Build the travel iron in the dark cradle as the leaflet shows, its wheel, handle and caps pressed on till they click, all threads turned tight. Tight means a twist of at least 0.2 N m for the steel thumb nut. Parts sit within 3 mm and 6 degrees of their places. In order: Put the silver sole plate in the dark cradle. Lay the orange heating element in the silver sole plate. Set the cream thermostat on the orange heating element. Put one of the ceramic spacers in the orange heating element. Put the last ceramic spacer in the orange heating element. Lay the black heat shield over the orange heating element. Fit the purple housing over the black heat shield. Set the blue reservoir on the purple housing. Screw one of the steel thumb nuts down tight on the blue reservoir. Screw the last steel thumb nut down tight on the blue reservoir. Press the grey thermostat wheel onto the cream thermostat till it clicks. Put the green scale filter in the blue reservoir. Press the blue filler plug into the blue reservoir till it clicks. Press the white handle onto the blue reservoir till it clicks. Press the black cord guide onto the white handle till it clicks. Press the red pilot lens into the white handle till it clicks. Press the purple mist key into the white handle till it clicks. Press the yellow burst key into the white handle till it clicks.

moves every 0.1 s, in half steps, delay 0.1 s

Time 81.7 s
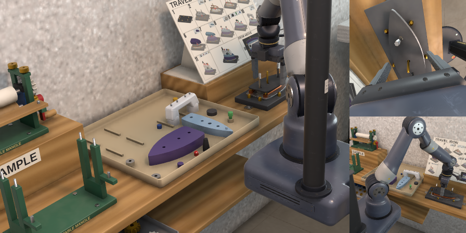C525 R565695717500600500574500433106e574582653

R434486425
R427496418
R427500418
R427500418
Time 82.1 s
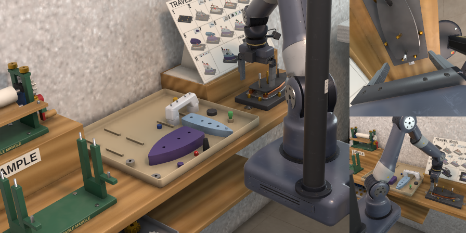C525 R552691703500600500574500433109e569576642

R428500416
R427500418
R427500418499502501500
R428500419
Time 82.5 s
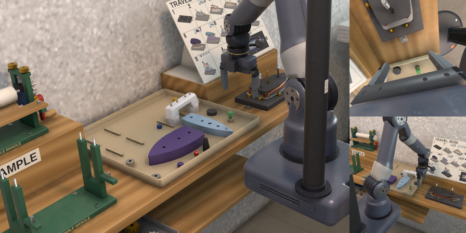C525 R536692684500600500574500433109e564573632

R428500419
R425500419
R425502419
R427502420
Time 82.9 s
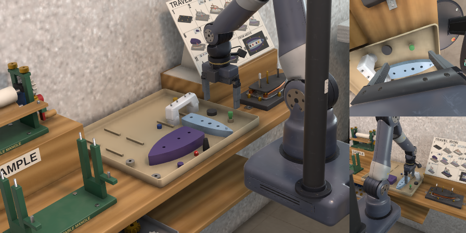C525 R520692666500600500574500433109e560571624

R427500418
R427500418
R427500420
R425500419
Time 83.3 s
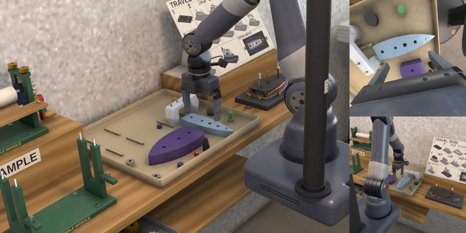C525 R505692648500600500574500433109e554572619

R428500422500502500500
R440500436
R458500457499500501500
R477500478
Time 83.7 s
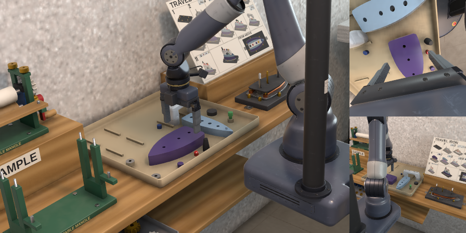C525 R490692632501600501573500432109e547574614

R491500492
R499498499
hold
hold
hold
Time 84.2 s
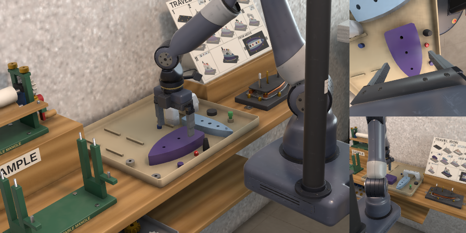C525 R487692629500600500573500432109e545574613

hold
hold
R503500503
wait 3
R501510501
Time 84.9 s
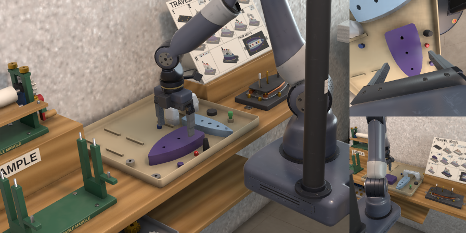C525 R487692629500600500573500432109e545574613

R501522501
R501528501
R501526501
R503526500
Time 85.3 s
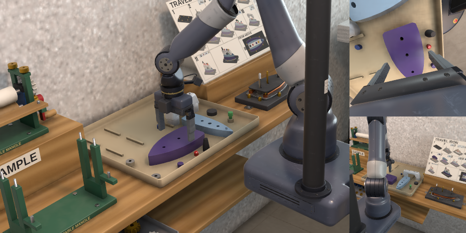C525 R487697629500600500573500432109e542576614

R503524500
R503522500
R503518500
hold
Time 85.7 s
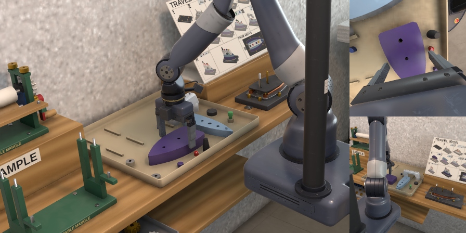C525 R487702629500600500573500432109e538578615

R500502500
hold
R501500501500498500479
hold
hold
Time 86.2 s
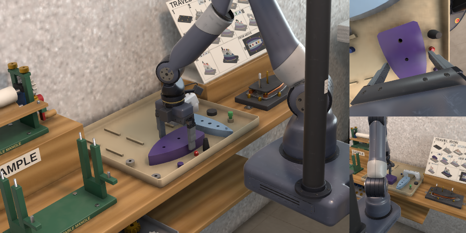C525 R487703629500600500574500432104e537578615

hold
hold
R503498500500500500492
hold
hold
R500498500
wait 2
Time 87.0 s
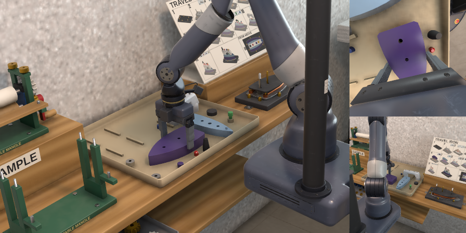C525 R487703629500600500574500433094e537578615

R503484500
R504466501
R506446503500498500500
R513434510500490500500
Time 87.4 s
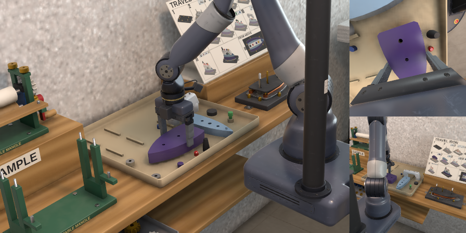C525 R487700629500600500574500433094e540577615

R534442525500470500500
R557458539500450500500
R569472550500440500500
R567484549500438500500
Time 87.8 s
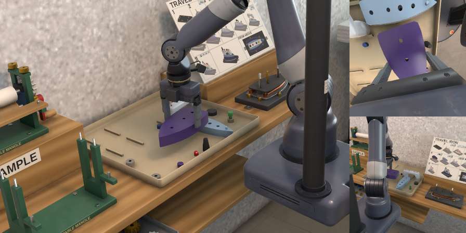C525 R494688634500600500587500451094e552572613

R551490539500450500500
R537492528501466499500
R537494528501468499500
R544492538500458500500
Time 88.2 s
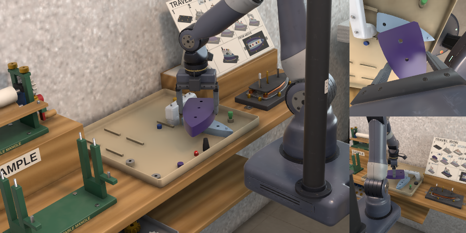C525 R505686643500600500599500485094e560570614

R556488549500444500500
R569486558500432497500
R574484567501426499500
R573484571500424500500
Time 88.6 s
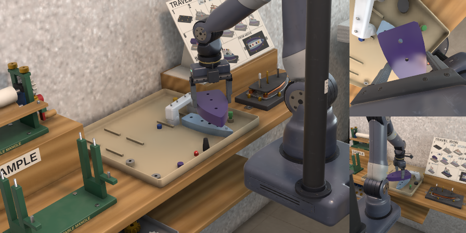C525 R516683653500600500597500525094e566569614

R569484570500426500500
R567484571501426499500
R566484573501426499500
R566484575500424497500
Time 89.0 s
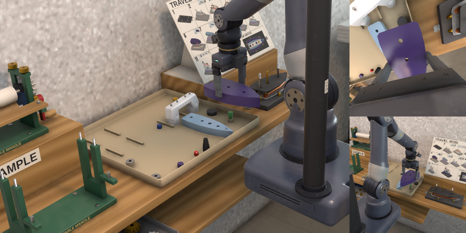C525 R531680668499600500569501573094e571568615

R563484578501424499500
R560486578501426499500
R560486578501426499500
R555486576500430500500
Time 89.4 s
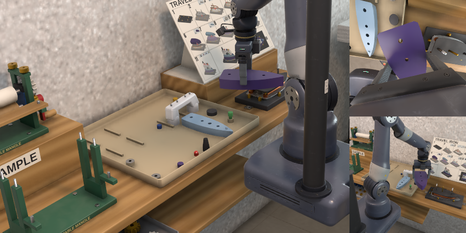C525 R545677685500600500519500598094e572569621

R542488560500446500500
R530492546501458499500
R525492535501466499500
R525490538500466500500
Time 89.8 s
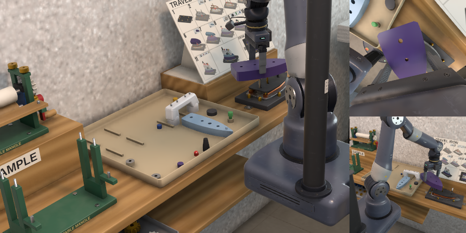C525 R555675698500600500477500597094e573571629

R535486556500452500500
R542484569500438500500
R542492569500440500500
R533502558501450499500
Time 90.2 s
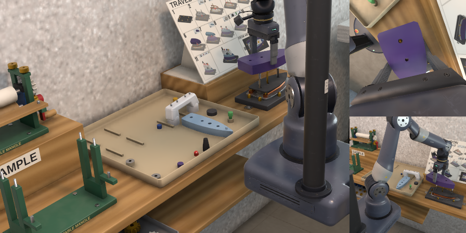C525 R562672710500600499444500583094e574573637

R520518534501470499500
R507526513503488500500
R501518501501496501500
hold
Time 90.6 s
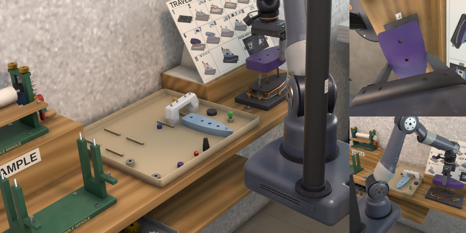C525 R566675718500600500425500567094e575577644

hold
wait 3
R500500497
hold
R499498499
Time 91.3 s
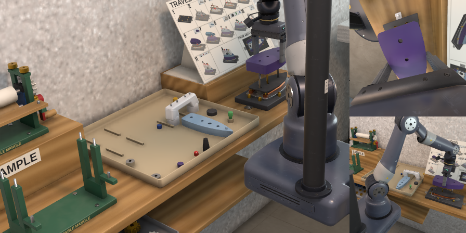C525 R566676718500600500425500566094e575577644

hold
hold
hold
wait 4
R501510499
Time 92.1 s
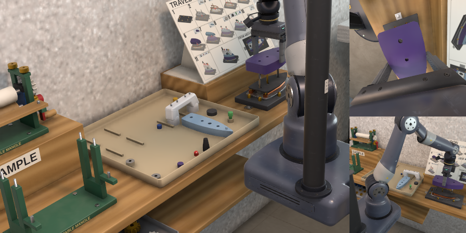C525 R566676718500600500425500566094e575577644

R501520499
R501524499
R500524500
R500526500
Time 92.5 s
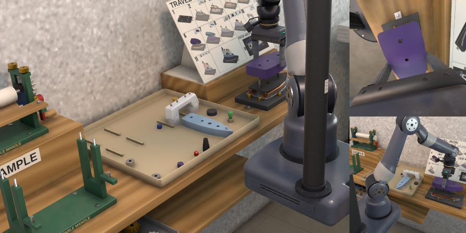C525 R566680718500600500425500566094e575578646

R499526499
R500526497
R501524499
R501524499
